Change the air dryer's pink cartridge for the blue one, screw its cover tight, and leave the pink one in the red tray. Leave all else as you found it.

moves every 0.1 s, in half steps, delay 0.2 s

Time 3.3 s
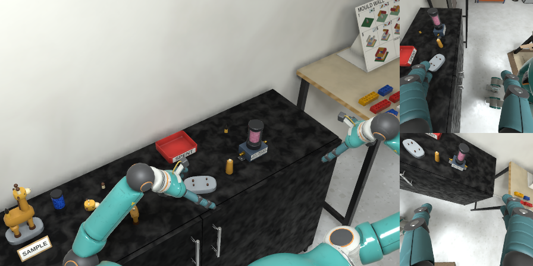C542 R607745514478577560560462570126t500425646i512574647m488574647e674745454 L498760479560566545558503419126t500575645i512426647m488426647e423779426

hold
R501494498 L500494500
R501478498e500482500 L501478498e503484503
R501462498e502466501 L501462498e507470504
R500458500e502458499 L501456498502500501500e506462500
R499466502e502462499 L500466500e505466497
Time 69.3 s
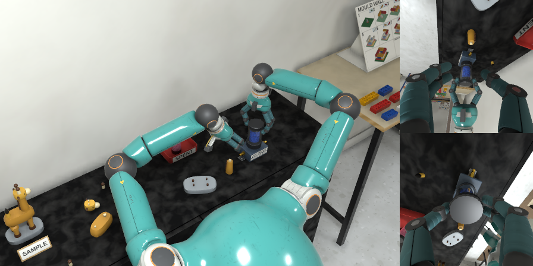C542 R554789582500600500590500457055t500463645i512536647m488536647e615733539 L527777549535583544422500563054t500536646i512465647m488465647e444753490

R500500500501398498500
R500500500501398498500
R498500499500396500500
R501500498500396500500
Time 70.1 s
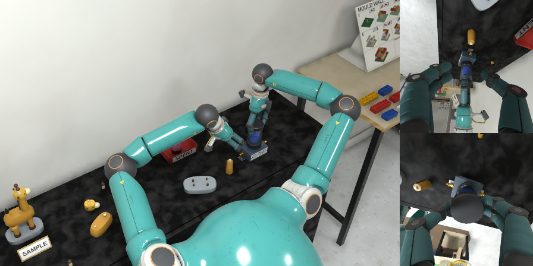C542 R554789582500600500548500588056t500463645i512536647m488536647e616736540 L527777549535583544422500563054t500536646i512465647m488465647e444753490

hold
Rt500505500i500495500m500495500
R498500499500502500500
R498500499500504500500t500505500i500495500m500495500
R500500500500510500500t500501500i500499500m500499500e501506502
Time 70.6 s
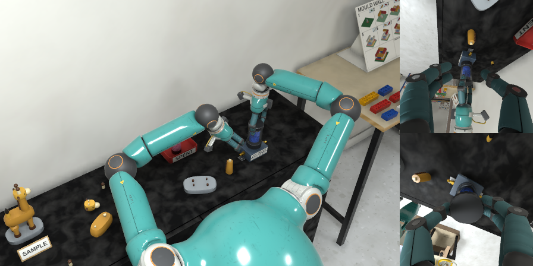C542 R554789582500600500540500592052t500465646i512534647m488534647e616736540 L527777549535583544422500563054t500536646i512465647m488465647e444753490

R500500500500544500500t500511498i500492499m500492499e501504502
R500500500500582500500t500521494i500485496m500484496
R499500502500600500500t500527491i500480495m500479494
R499500502500602500500
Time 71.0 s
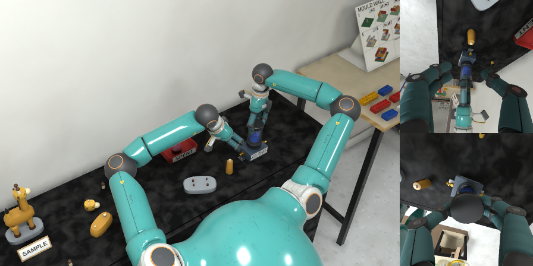C542 R554789582500600500560500580049t500467646i512532647m488532647e616736540 L527777549535583544422500563054t500536646i512465647m488465647e444753490

R499500502500602500500t500527491i500479495m500479495
R499500502499604502500
R501500502499604502500
R501500502500602500500
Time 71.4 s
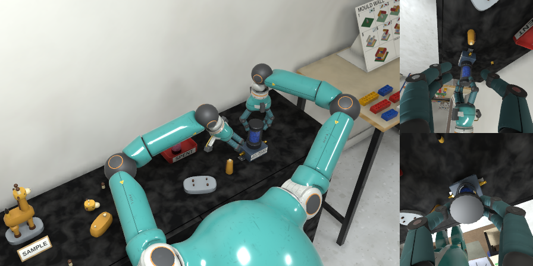C542 R554789582500600500599500517046t500468645i512532646m488531646e615734540 L527777549535583544422500563054t500536646i512465647m488465647e444753490

R501500502500602500500e500500500
R501500502500604500500
R504500501499604502500
R504500501502602501500
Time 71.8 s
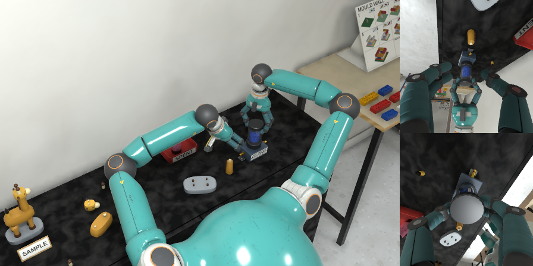C542 R553790582500600500583500444046t500468645i512531646m488531646e614733539 L526777549535583544422500563054t500536646i512465647m488465647e444753490

R504500501500602500500
R504500501500604500500
R504500501502604501500
R504500499502602501500
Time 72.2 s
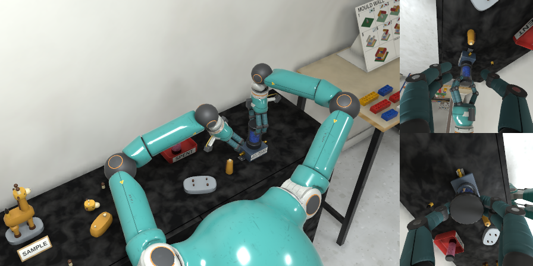C542 R554790582500600499520499402046t500468645i512531646m488531646e614732539 L526777549535583544422500562054t500536646i512465647m488465647e444753490

R504500499500602500500
R504500499500604500500
R504500499500604500500
R502500499500602500500e494484490
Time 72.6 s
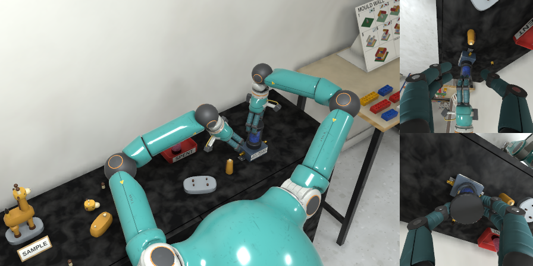C542 R554790583500600500447500415046t500468645i512531646m488531647e613729537 L526777549535583544422500563054t500536646i512465647m488465647e444753490

R503500497500602500500
R503500497501602498500
R503500497501602498500
R501500496500596500500
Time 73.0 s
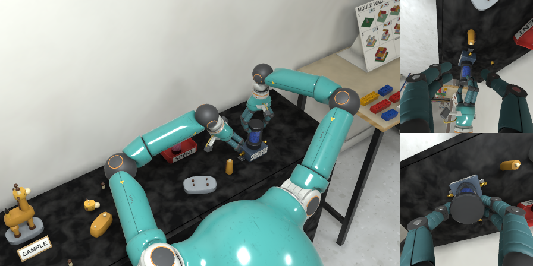C542 R554790583499600500403499476046t500468645i512532646m488531647e612725535 L527777549535583544422500563054t500536646i512465647m488465647e444753490

R501500496500560500500
hold
R501500498
R501500498498500499500
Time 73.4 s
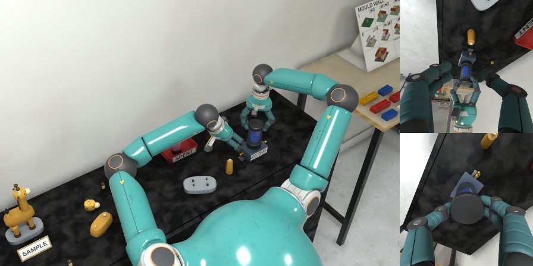C542 R554790582499600500405499531046t500468645i512532646m488531647e608720532 L527777549535583544422500563054t500536646i512465647m488465647e444753490

hold
hold
R501500498501498498500t500520494i500484496m500484496
Rt500507499i500494499m500494499
R501500498501496498500t500499500i500501500m500501500
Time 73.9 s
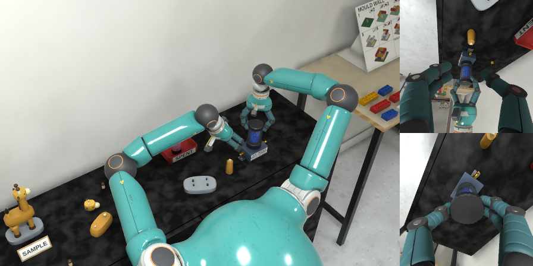C542 R554790582499600500405499531046t500468645i512532646m488531647e608720532 L527777549535583544422500563054t500536646i512465647m488465647e444753490

R501500498500488500500t500498500i500502500m500502500
R501500498500456500500t500497500i500503500m500503500e514520510
R500500500500420500500
R502500501501402498500t500498500
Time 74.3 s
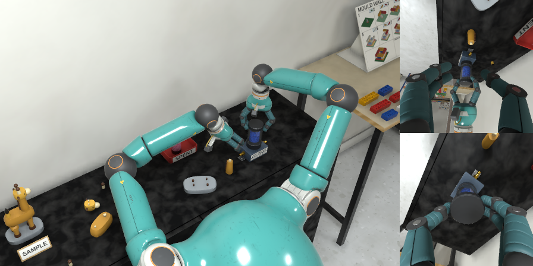C542 R554790582500600500404500527051t500466645i512534646m488534647e608720532 L527777549535583544422500563054t500536646i512465647m488465647e444753490

R499500502501398498500t500499500m500501500
R499500502500398500500
R500500500500398500500
R500500500501398498500
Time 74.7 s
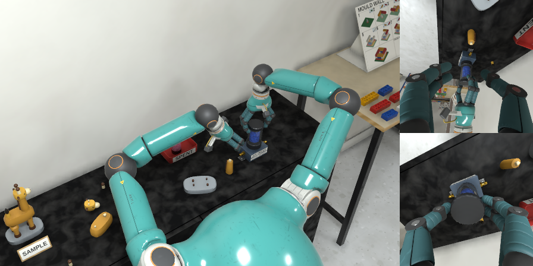C542 R554790582500600500408500462055t500464645i512536646m488536647e612726535 L527777549535583544422500563054t500536646i512465647m488465647e444753490

R500502500501398498500
R498500501500398500500t500499500
R498500499500396500500
R500500500500398500500
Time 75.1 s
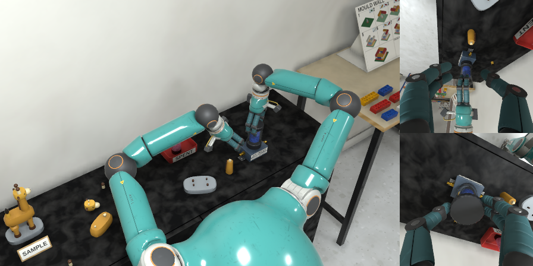C542 R554790582500600500460500409055t500464645i512536646m488536647e614730537 L527777549535583544422500563054t500536646i512465647m488465647e444753490

R500500500501398498500
R500500500501398498500
R498500499500398500500
R500500500500398500500
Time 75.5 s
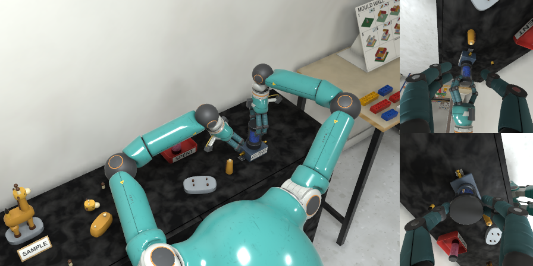C542 R554790582500600500534500406056t500463645i512536646m488536647e614732538 L527777549535583544422500563054t500536646i512465647m488465647e444753490

R500500500500398500500
R498500499500398500500
R500500500500398500500
R501500498500398500500
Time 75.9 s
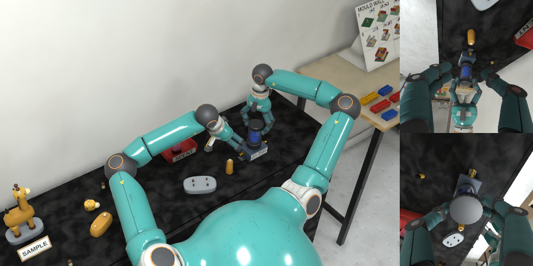C542 R554790582500600500590500456056t500463645i512536646m488536647e615733539 L527777549535583544422500563054t500536646i512465647m488465647e444753490

R501500498500398500500
R500500500501398498500
R500500500502398499500
R500500500500398500500
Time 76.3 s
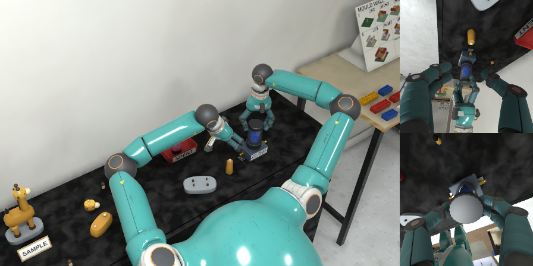C542 R554790582500600500595500530056t500463645i512536646m488536647e615735540 L527777549535583544422500563054t500536646i512465647m488465647e444753490

R501500498500404500500
R501500498500440500500
R500500500500478500500
hold
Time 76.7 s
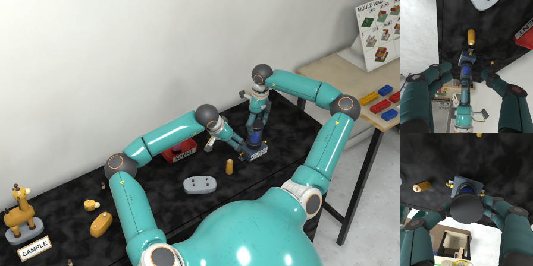C542 R554790582500600500550500587056t500463645i512536646m488536647e616736540 L527777549535583544422500563054t500536646i512465647m488465647e444753490

R500500500
Rt500504500i500496500m500496500
R500500500500502500500t500505500i500495500m500495500
Rt500505500m500495500
R500500500500504500500t500499500i500501500m500495500
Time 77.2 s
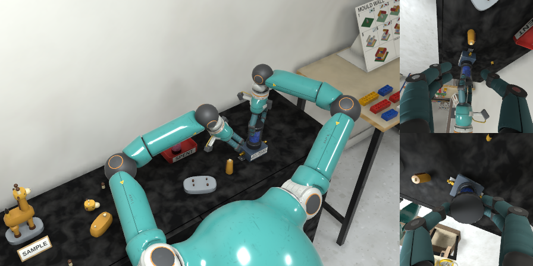C542 R554790582500600500541500591055t500463645i512535646m488535647e616736540 L527777549535583544422500563054t500536646i512465647m488465647e444753490

R500500500500510500500t500509499i500493499m500493499
R500500500500544500500t500519495i500485497m500486497e501504502
R498500499500582500500t500528491i500479495m500480494
R499500502499600502500t500526491
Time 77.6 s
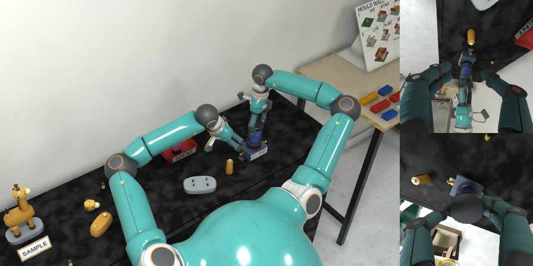C542 R554790582500600500545500589050t500466645i512534647m488532647e616736540 L527777549535583544422500563054t500536646i512465647m488465647e444753490

R499500502499602502500t500527491i500479494m500479494
R499500502499604502500
R499500502500604500500i500479495
R499500502500604500500
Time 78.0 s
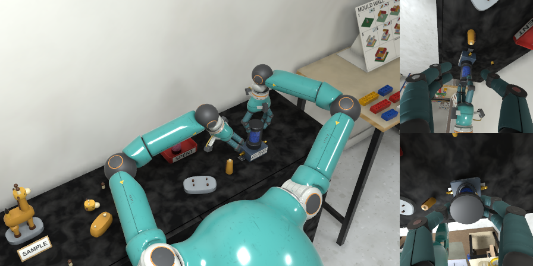C542 R554790582500600500591500542047t500468645i512532646m488531646e616735540 L527777549535583544422500563054t500536646i512465647m488465647e444753490

R501500502499604502500
R501500502499602502500
R501500502499602502500e501498498
R501500502499604502500
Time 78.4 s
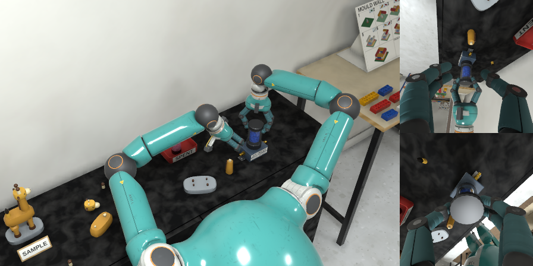C542 R554790582500600500594500466046t500468645i512532646m488531646e615733539 L527777549535583544422500563054t500536646i512465647m488465647e444753490

R504500501502604501500
R504500501502604501500
R504500501500602500500
R504500501499602502500e501496498
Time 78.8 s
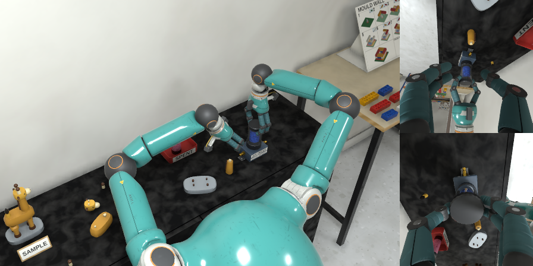C542 R554790582500600500545500410046t500468645i512532646m488531646e614732539 L527777549535583544422500563054t500536646i512465647m488465647e444753490

R504500501502604501500
R504500499502604501500
R504500499500604500500
R504500499500602500500
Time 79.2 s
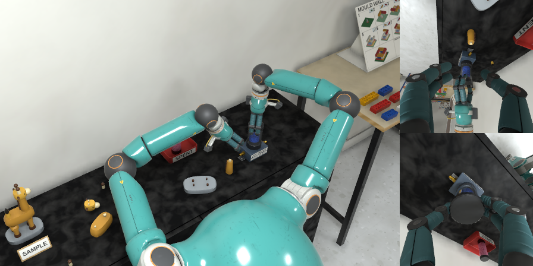C542 R554790583500600500470500405046t500468645i512532646m488531646e614730538 L527777549535583544422500563054t500536646i512465647m488465647e444752490

R502500499501600498500e492484492
R502500499501590498500
R502500499500578500500
R502500499500560500500
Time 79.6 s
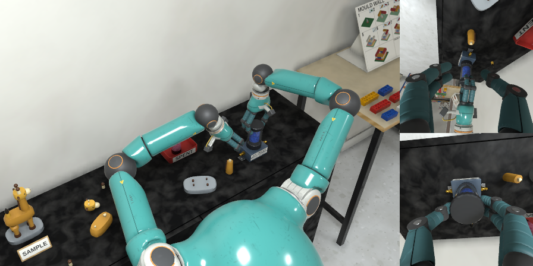C542 R554790583500600500413500452046t500468645i512532646m488531646e612727536 L527777549535583544422500563054t500536646i512465647m488465647e444753490

R502500499501544498500
R502500499501526498500
hold
hold
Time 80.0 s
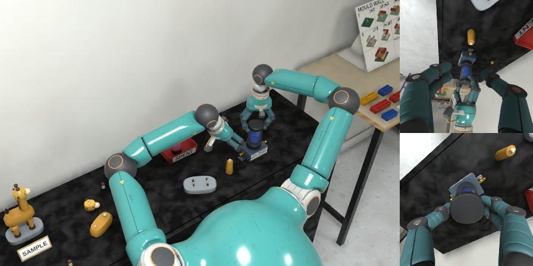C542 R554790583500600500400500494046t500468645i512532646m488531646e611724535 L527777549535583544422500563054t500536646i512465647m488465647e444753490

Rt500520494i500483496m500484496
R502500494498502499500t500507499i500494499m500495499
R502500494498500499500t500499500i500501500m500501500
R502498494t500498500i500502500m500502500
R501486496501500498500t500497500i500503500m500502500
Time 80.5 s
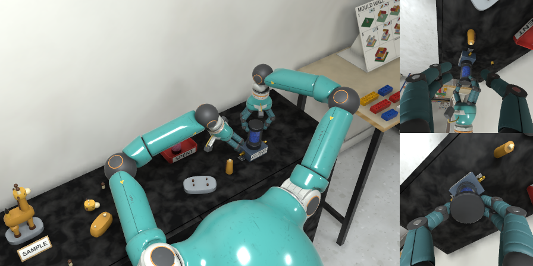C542 R554790583499600500400499497048t500468645i512533647m488532646e611724534 L527777549535583544422500563054t500536646i512465647m488465647e444752490

R501472498t500496500i500503500m500503500
R501456498500500500500t500487500i500512500m500511500
R502446494t500486500i500514500m500515500
R503440480t500490500i500509500m500512500
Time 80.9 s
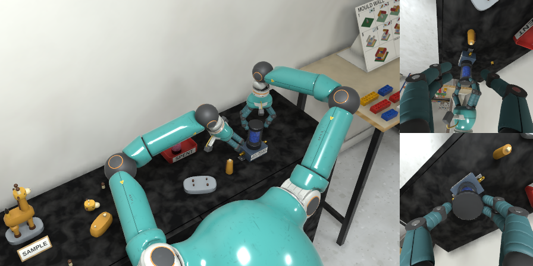C542 R554786582500600500400500497057t500463645i512537647m488537647e610723534 L527777549535583544422500563054t500536646i512465647m488465647e444753490

R506438462m500505500
R510440447m500500499
R512446437m500499500e534502474
R511454443
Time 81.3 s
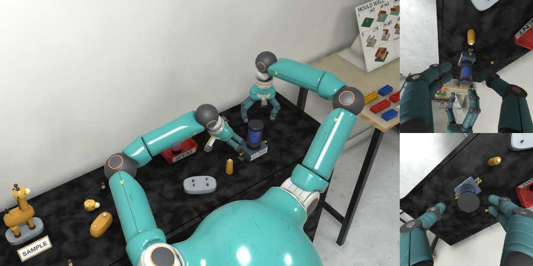C542 R556773576500600500400500497080t500452645i512548647m488549647e612720530 L527777549535583544422500563054t500536646i512465647m488465647e444753490

R509466457
R504482476
R502494492
hold
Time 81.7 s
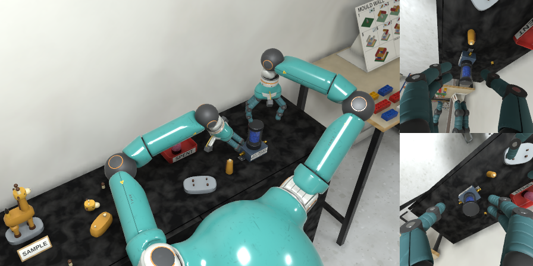C542 R558764565500600500400500497080t500451645i512548647m488548647e618720525 L527777549535583544422500563054t500536646i512465647m488465647e444753490

hold
hold
hold
hold
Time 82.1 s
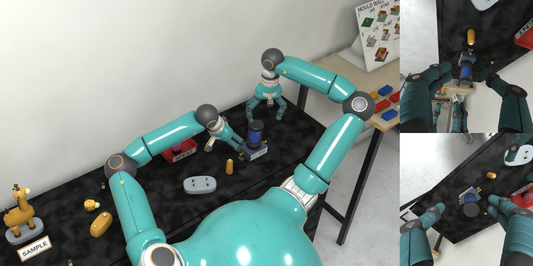C542 R558764565500600500400500497080t500451645i512548647m488548647e619720524 L527777549535583544422500563054t500536646i512465647m488465647e444753490

hold
hold
hold
hold
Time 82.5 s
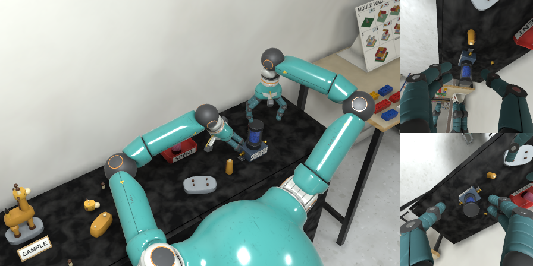C542 R558764565500600500400500497080t500451645i512548647m488548647e618720524 L527777549535583544422500563054t500536646i512465647m488465647e444753490

hold
hold
hold
hold
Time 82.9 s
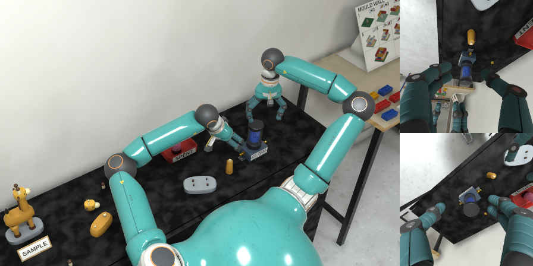C542 R558764565500600500400500497080t500451645i512548647m488548647e618720524 L527777549535583544422500563054t500536646i512465647m488465647e444753490

done
